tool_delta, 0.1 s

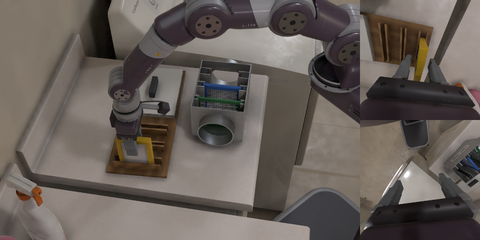R 320 849 1120, 0 100 0, -79 0 -61, 94. L -171 1063 814, 0 100 0, -13 0 -99, 45. Base. Camera 1174, -4 77 64, 100 5 0

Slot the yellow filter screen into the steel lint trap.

R500500500500500500500 L499499511500499500500 B500500500
